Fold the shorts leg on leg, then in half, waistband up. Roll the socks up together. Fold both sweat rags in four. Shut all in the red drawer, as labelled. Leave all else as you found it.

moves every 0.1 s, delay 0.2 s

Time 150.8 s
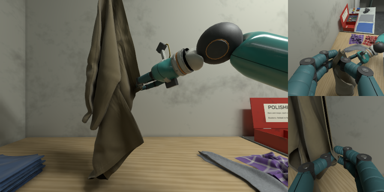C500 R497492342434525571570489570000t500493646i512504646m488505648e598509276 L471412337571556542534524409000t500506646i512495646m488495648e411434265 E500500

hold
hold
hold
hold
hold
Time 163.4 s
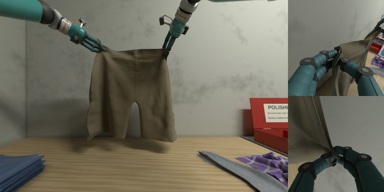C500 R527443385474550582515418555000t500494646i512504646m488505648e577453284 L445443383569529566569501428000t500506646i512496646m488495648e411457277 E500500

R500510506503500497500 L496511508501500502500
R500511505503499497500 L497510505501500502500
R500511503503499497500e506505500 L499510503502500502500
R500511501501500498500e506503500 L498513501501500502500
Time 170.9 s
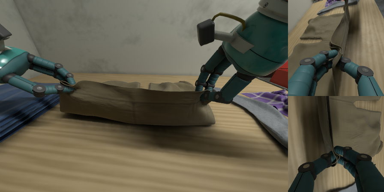C530 R538524299490590542513459590000t500494646i512504646m488505648e616473256 L454524308580556520502531405000t500505646i512496646m488494648e364485236 E505530

R499516483496499500500 L498516483501501504500e496497490
R499513484497499501500 L498513484501501503500e497495492
R499514484497500501500 L498513484500502503500
R499512484497500500500 L498512484500502504500
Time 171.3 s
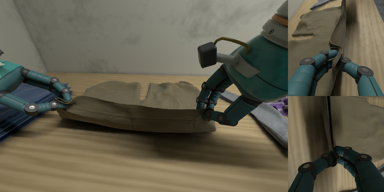C530 R537531292489592537513464592000t500494646i512504646m488505648e616476255 L453531300578560519498532405000t500505646i512496646m488494648e363485231 E505530

R499512484496500500500 L498512484501501504500
R499511484496500500500 L498511484501501503500
R499510484496499500500 L498510484500502503500
R499509485496499501500 L498510485500502503500
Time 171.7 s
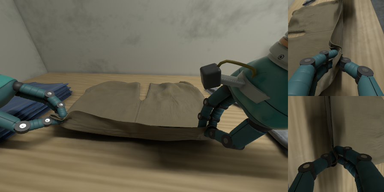C530 R536537285489594533513469594000t500494646i512504646m488505648e616480254 L452537293575564518494533406000t500505646i512496646m488494648e362483228 E505530

R499509485496500501500 L498509485501502503500
R499509485496500501500 L498509485500502503500
R499508485496499502500 L498508485
R499508486495499502500 L498508485500501502500
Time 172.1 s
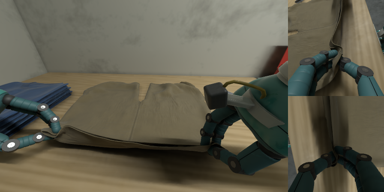C530 R535541278487595527513474596000t500494646i512504646m488505648e617483253 L451541287573567516490533406000t500505646i512496646m488494648e361481225 E505530

R499507486495499501500 L498507485501502503500
R499507486496499501500 L498507486500502503500
R499507486496499502500 L498507486500502502500
R500506486496499502500 L498506486500501502500
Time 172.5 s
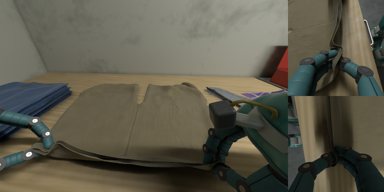C530 R535544272485597521512481597000t500494646i512504646m488505648e617485251 L451545280571569515487533407000t500505646i512496646m488494648e360478222 E505530

R500505486496500501500 L498505486501501503500
R499504487496500501500 L498505487500502503500
R499503489496499501500 L499504490500502502500
R500502492497499501500 L499502492
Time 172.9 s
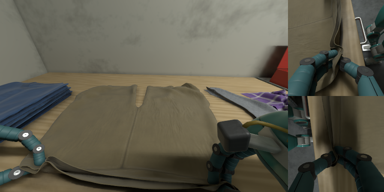C530 R534547265483597515512487598000t500494646i512504646m488505648e618488249 L450547274569571514484533407000t500505646i512496646m488494648e359476220 E505530

hold
L499500499500500501500
hold
hold
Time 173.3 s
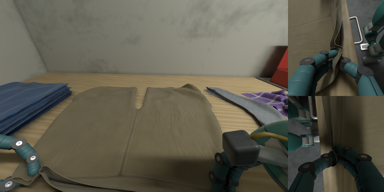C530 R534548263481598512511490599000t500494646i512504646m488505648e619488248 L450548271568572513483533407000t500505646i512496646m488494648e359474220 E505530

hold
E500502
E500517
E500541
E500559
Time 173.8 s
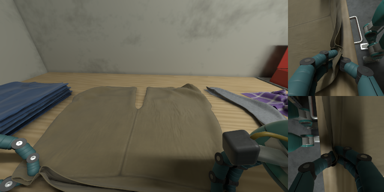C530 R534548263481598512511490599000t500494646i512504646m488505648e619488248 L450548271568572513483533407000t500505646i512496646m488494648e359474220 E505530

E500557
hold
hold
hold
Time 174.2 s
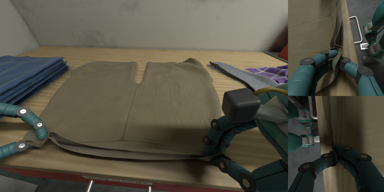C541 R532548267481598512511490599000t500494646i512504646m488505648e617489253 L448549275568572513483533407000t500505646i512496646m488494648e357475223 E505543

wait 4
Rt500530480i500478487m500474485 Lt500470480i500522487m500527484
Rt500517489i500490493m500486491 Lt500484489i500511493m500514491
Rt500498497i500506498m500503497 Lt500503498i500495499m500497497
Rt500487500i500513500m500512499 Lt500513500i500487500m500488499
Rt500485501i500514501m500513500 Lt500515501i500486501m500487499
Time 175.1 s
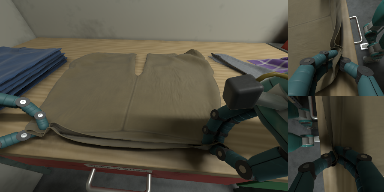C545 R532544268481598512511490599000t500494646i512504646m488506648e617485254 L448545276568572513483533407000t500505645i512495646m488494648e357471224 E505545

R500500500t500486502i500511502m500512501 L500500500t500513501i500488501
Rt500495500i500505500m500505500 Lt500505500i500495500m500496500
Rt500501500i500501500m500501500 Lt500501500i500499500
Ri500499500m500499500 Lt500498500
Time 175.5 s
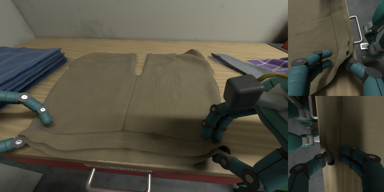C545 R532544268481598512511490599022t500479646i512519647m488519647e617485254 L448545276567573513483533407022t500520645i512481646m488481646e357471224 E505545

hold
Lt500499500
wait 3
R502499500 L497500500
R504499500 L493499500
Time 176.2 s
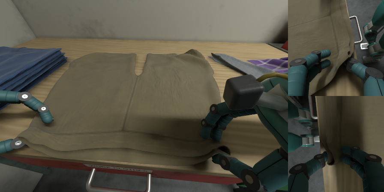C545 R532544268481598512511490599020t500481646i512518647m488518646e617485254 L448545276568573513483533407020t500519645i512481646m488482646e357471224 E505545

R506497499e506501492 L490498499e499495493
R507495499e506513486 L490496499500501499500e499515478
R500493501501497500500e496545478 L491495500e501533470
R499492501502497501500e482576466 L491495500e504537470
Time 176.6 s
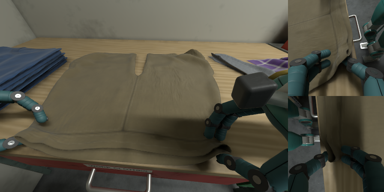C545 R534543268481598512511490599020t500481646i512518647m488518646e619485252 L445544276568573513483533407020t500519645i512481646m488482646e357469223 E505545

R508493501500502500500e472583455 L490494500e506531475
R512493501e465569462 L490493500499499501500e504516483
R509489502499501498500e466544480 L491490501498497501500e500499493
R506486503498498496500e484509508 L493487503494493502500e497486503
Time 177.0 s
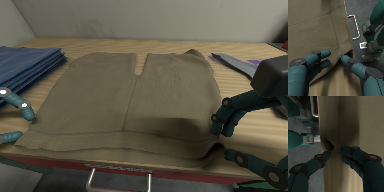C545 R537539268480597512510490599020t500481646i512518647m488518646e609517235 L440541276568572513483533407020t500519645i512481646m488482646e359483209 E505545

R504481507498495494500e503478532 L495481506491489504500
R504477512497494493500e509463542 L497476510490488505500
R504474516497495493500e506459542 L497473513490488505500
R504472520497495493500e503458539 L497470514489487505500
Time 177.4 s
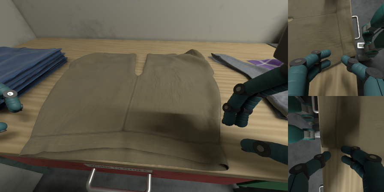C545 R539533270486599508505493600020t500481646i512518647m488518646e606517240 L438535278563576513493523403020t500519645i512481646m488482646e357478211 E505545

R503473521496494494500e501458534 L498470515489487504500
R503476521496494494500e501457529 L499473517490488504500
R504480521497494494500e502457523 L501476518490488504500
R504484520499491496500e504464515 L503479519492489506500
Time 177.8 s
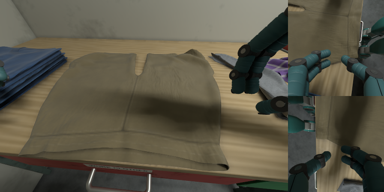C545 R541521279495600502496498600020t500481646i512518647m488518646e607499257 L437522284555583512510507401020t500519645i512481646m488482646e357465220 E505545

R504487519500488499500e505471508 L505482520495490507500e506491527
R504489518500487500500e505475504 L507483521497490507500e505517529
R504489518500487500500e504477504 L509484523497491507500e508528535
R504490520500486501500e504477503 L511484527497491508500e514526544
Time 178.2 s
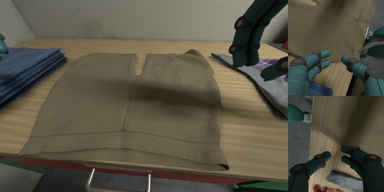C545 R543515287500600500482500598020t500481646i512518647m488518646e609483264 L438514293545589510526498403020t500519645i512481646m488482646e359456232 E505545

R505491522500485501500e503477503 L514484530497490509500
R506490523501485500500e501477504 L517483533497490509500
R505492522501485500500e499479504 L517485533497490508500
R504494522500485500500e498480504 L516488533497490509500
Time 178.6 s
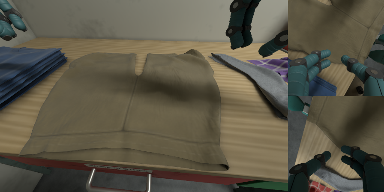C545 R545510297500600500458500591020t500481646i512518647m488518646e610470266 L444506306531595511541497409020t500519645i512481646m488482646e368468256 E505545

R503494521500485500500e497484504 L514490532498490509500
R502497520500485500500 L512494531499489507500
R502499519501485501500 L510497530500487503500
R501500519501485500500 L508499529503486500500
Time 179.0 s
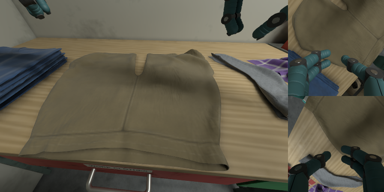C545 R547508305500600499441501581020t500481646i512518647m488518646e609464267 L449503319518598510553499415020t500519645i512481646m488482646e378469270 E505545

R501500518501486500500 L507500528505485498500
R501500517500486500500 L507500527506484497500
R501500517500485500500 L507500528506484497500
R501500517501485500500 L508500528506484497500
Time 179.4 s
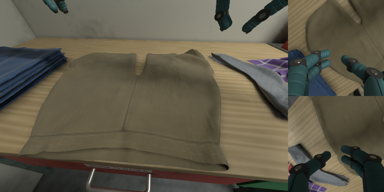C545 R547507313500600500425500566020t500481646i512518647m488518646e606464270 L453502331515597518570502429020t500519645i512481646m488482646e386469278 E505545

R500500517501486500500 L507500527505484497500
R500500517500486500500 L506500527506484497500
R500500516500486500500 L506500528506484497500
R499500515500485500500 L506500528506484497500
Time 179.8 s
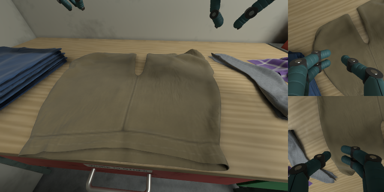C545 R548507321500600500412500548020t500481646i512518647m488518646e603464272 L456502344514595529586503448020t500519645i512481646m488482646e392470282 E505545

R499500515501485500500 L506500527506485497500
R499500515501486500500 L505501527506484497500
R499500514500486500500 L504500527506484497500
R498500512500487500500 L504500523505486497500
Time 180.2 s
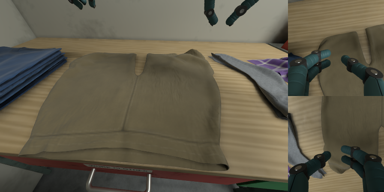C545 R547507328500600500403500525020t500481646i512518647m488518646e598463276 L459503358509591541596502474020t500519645i512481646m488482646e399471287 E505545

R498501509500490500500 L503500517504490498500
R499500505501494500500 L501500511502494499500
R500500502
hold
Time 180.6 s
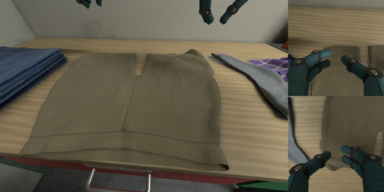C545 R547507332500600499401500511020t500481646i512518647m488518646e595463277 L460502365505589546599500489020t500519645i512481646m488482646e404471289 E505545

R500500500
hold
R500506500499500500500 L500506500
R500517500498500500500e502522507 L500518501498500500500e496509506
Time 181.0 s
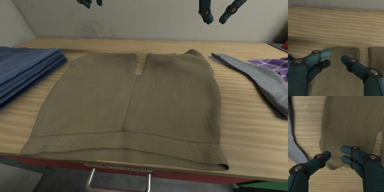C545 R547507333500600500400500510020t500481646i512518647m488518646e595463277 L460503366505588546599500490020t500519645i512481646m488482646e405471290 E505545

R500527500497500500500e505540513 L500529501e492517512
R500533500e508548514 L500534500e489525513
R500523501e507541511 L501522501501500500500e490521510
R500517499e506534509 L500516499e493519509
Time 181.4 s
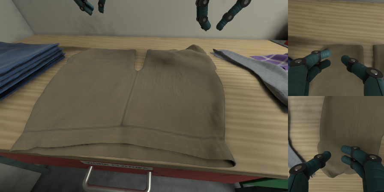C544 R548510335500600496400500509020t500481646i512518647m488518646e596464283 L461506368505590544600500490020t500519645i512481646m488482646e404468294 E505545

R500516499e505531509 L500515499e494520508
R500515500501500500500e503530508 L500514500501500500500e494520507
R500515501e502529507 L500514501e495519506
R500511501501500500500e501526507 L500510500501500500500e495517505
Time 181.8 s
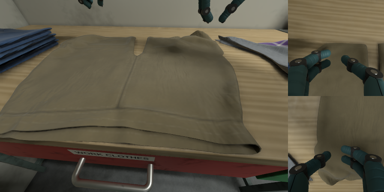C545 R546510332500600497400500509020t500481646i512518647m488518646e598472284 L459506365504589544600500490020t500519645i512481646m488482646e399469295 E505545

R500507500501500500500e500523507 L500505500502500500500e496515505
R500500500502500500500e500512504 L500498500
Re499503501
hold
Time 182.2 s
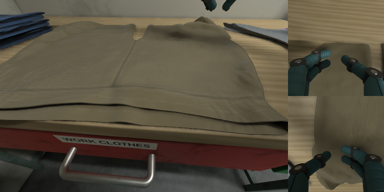C545 R543506330500600499400500509020t500481646i512518647m488518646e596476286 L456501363504588546600500491020t500519645i512481646m488482646e394469295 E505545

hold
hold
R501501502499500500500t500495500i500505500m500505500 L497502503499500500500t500506500i500495500m500495500
R503500505t500486500i500513500m500513500e502493501 L495501506498500500500t500514500i500486500m500486500
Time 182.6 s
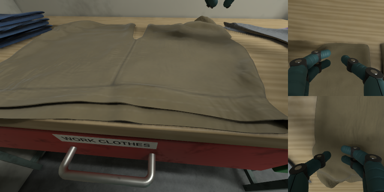C545 R543505331500600500400500509020t500481646i512518647m488518646e595476286 L456500363504588547600500491020t500519645i512481646m488482646e394468295 E505545

R505499508499500500500t500479500i500521500m500521500e503489501 L493501510497500500500t500522500i500479500m500478500
R506499511498500500500t500480500i500521500m500521500e500489502 L491501512496500500500t500526500i500474500m500474500
R507499512m500514500e499489502 L490500513495500500500t500523500i500477500m500477500
R507499512499500500500e499491502 L490501513495500500500
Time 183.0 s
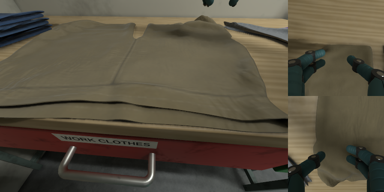C545 R545504333500600499400500509050t500466646i512532647m488533647e596473287 L453500366504590544600500491052t500535646i512467647m488466647e395468296 E505545

R507499511499500500500e499490502 L490501514495500500500
R507498511499500500500i500501500e499490502 L489501514495500501500
R507498512499500500500e498491502 L489499513496500501500
R506499512498500500500e496491503 L490501513496500500500
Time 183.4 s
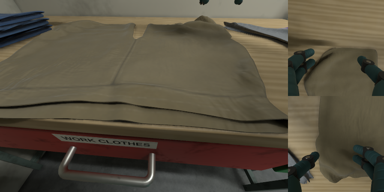C545 R548503338500600496400500509069t500457646i512543647m488542647e595469288 L449500372504593536600499491088t500554646i512448647m488448647e398466297 E505545

R506498512e496490503 L490500513496500500500
R506498512499500500500e496491502 L490501513496500501500
R507499512499500500500e495490503 L490500513496499501500
R507499512498500500500e494490503 L490500514495499500500
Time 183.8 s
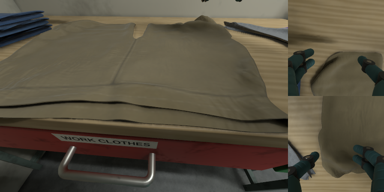C545 R551502343500600494400500509069t500457646i512543647m488542647e594464289 L444500378503595530600499491089t500554646i512448647m488448647e402464300 E505545

R507499512e493491504 L490501514495500500500
R506498511499500500500e493491504 L490500513496500501500
R505498509 L492500510497500501500
R504499506 L494501507498500500500
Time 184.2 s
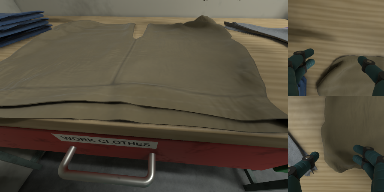C545 R554502349500600492400500509069t500456646i512543647m488542647e591460290 L440500384503597523600499491089t500554646i512448647m488448647e409462303 E505545

R502500503500500500500 L497500504499500500500
hold
L500500500
hold
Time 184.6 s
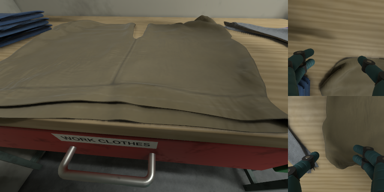C545 R555501351499600491400500509069t500456646i512543647m488542647e589458291 L438500386503598520600499491089t500554646i512448647m488448647e414459305 E505545

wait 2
E498491
E493468
E488438
E483416
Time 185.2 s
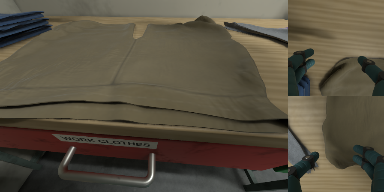C545 R555501351499600491400500509069t500456646i512543647m488542647e589458291 L438500386502598521600499491089t500554646i512448647m488448647e414459305 E505545

E483414
E487435
hold
hold
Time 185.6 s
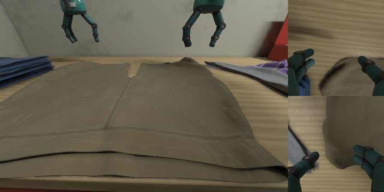C530 R551506356500600491400500504069t500456646i512543647m488542647e589463299 L433505386501598521600499496089t500554646i512448647m488448647e413464303 E501527

hold
hold
hold
hold
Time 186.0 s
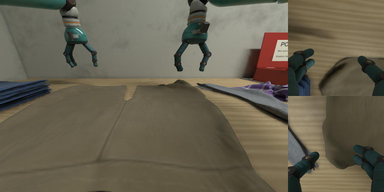C521 R550511358500600491400500501069t500456646i512543647m488542647e588469301 L430510384501598521600499499089t500554646i512448647m488448647e412469301 E500520

Lt500501500i500501500m500501500
Lt500500503i500521500m500521500
Lt500507501i500518502m500518502
Lt500515498i500517502m500517502
Lt500518495i500515501m500515501
Lt500516496i500516500m500516500
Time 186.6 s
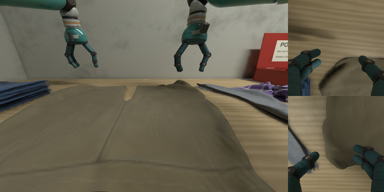C521 R549511358500600491400500501069t500456646i512543647m488542647e588469301 L430510384501598521600499499078t500558647i512463648m488463648e412469301 E500520

Lt500512497i500516499m500517499
Lt500509498i500516498m500516498
Lt500509497
Lt500509496m500506499
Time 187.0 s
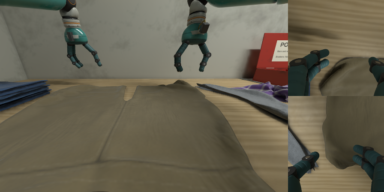C521 R549511358500600491400500501069t500456646i512543647m488542647e588469301 L430510384501598521600499499080t500577643i512480648m488481648e412469301 E500520

Lt500509496
Lt500508496i500501500
Lt500507496
Lt500508495
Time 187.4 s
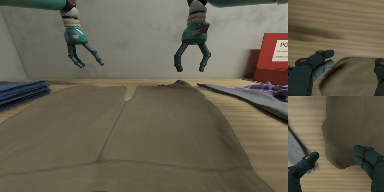C521 R549511358500600491400500501069t500456646i512543647m488542647e588469301 L430510384501598521600499499082t500588638i512489647m488489647e412469301 E500520

L500502499499503500500t500507495
L500504497499507500500
L500507495498511500500t500501499
L500508494498514500500
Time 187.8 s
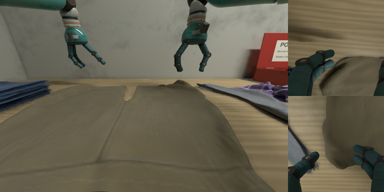C521 R549511358500600491400500501069t500456646i512543647m488542647e588469301 L430511383501598520600499496091t500597633i512489647m488489647e412469301 E500520

L501509494497515500500
L501509494497515499500
L501510494497515499500
L501509494498515500500
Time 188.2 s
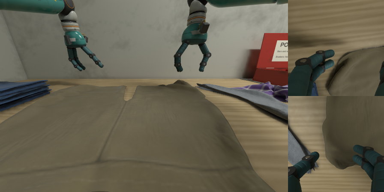C521 R549511358500600491400500501069t500456646i512543647m488542647e588469301 L430514381505599516597499476091t500597632i512489647m488489647e411471300 E500520

L501509494498515500500
L501509494497515499500
L501509494497515499500
L501509494497515500500
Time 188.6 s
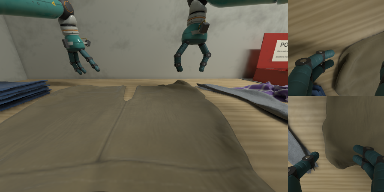C521 R549511358500600491400500501069t500456646i512543647m488542647e588469301 L431518378509599511589497454091t500597632i512489647m488489647e410473300 E500520

L501509493497515500500
L501509493498515500500
L501509494498515500500
L501509495497514499500
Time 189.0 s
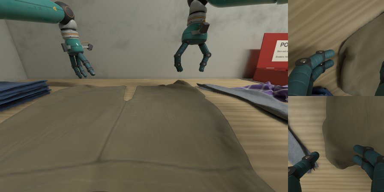C521 R549511358500600491400500501069t500456646i512543647m488542647e588469301 L431522375511599504576494435091t500597632i512489647m488489647e410474300 E500520

L501507495498512499500
L500505496499509500500
hold
L500501500499501500500
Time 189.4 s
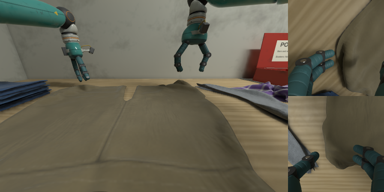C521 R549511358500600491400500501069t500456646i512543647m488542647e588469301 L431526373512599499562492422091t500597632i512489647m488489647e411476300 E500520

hold
hold
L500502499
L500504498
